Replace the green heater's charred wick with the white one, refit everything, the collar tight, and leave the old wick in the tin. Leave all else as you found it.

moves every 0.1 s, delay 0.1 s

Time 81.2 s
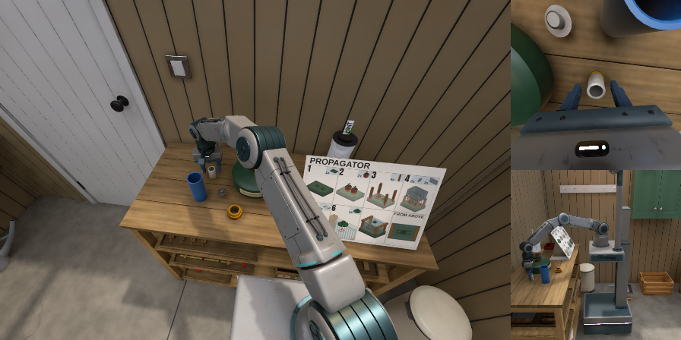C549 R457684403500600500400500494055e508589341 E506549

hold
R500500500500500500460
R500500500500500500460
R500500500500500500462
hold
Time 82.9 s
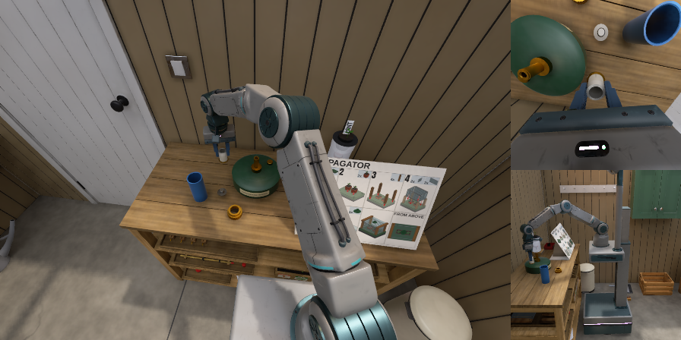C549 R474654402500600500401500485032e523565334 E506549

R552480494500496500500
R551482494499496500500
R545489495499497500500
R538498496500498499500
R523506498500499499500
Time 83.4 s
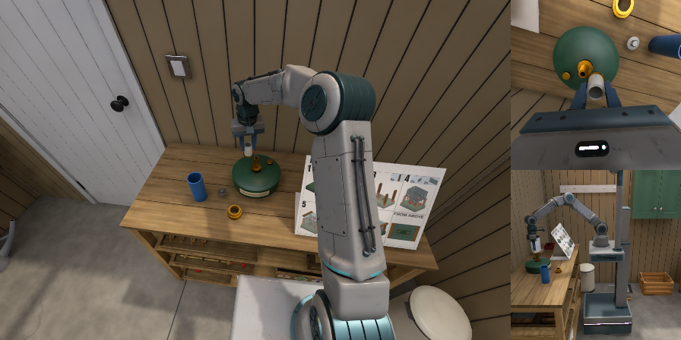C549 R501645399499600500403499477032e541551327 E506549

R509509499
R500508500
hold
hold
hold
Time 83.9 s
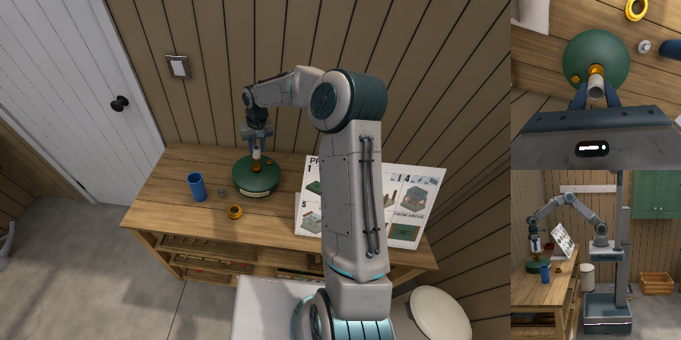C549 R505648398500600500403500476032e542552327 E506549

R500504500
R499508500
R499510500
R500508500
R501505500
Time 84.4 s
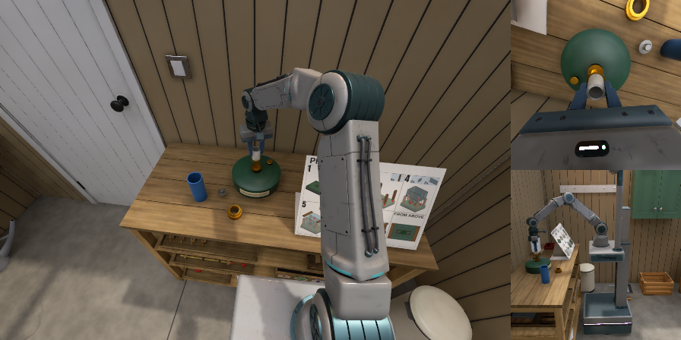C549 R505650398500600500403500477032e542553328 E506549

hold
R500502500
hold
hold
hold
R500510500
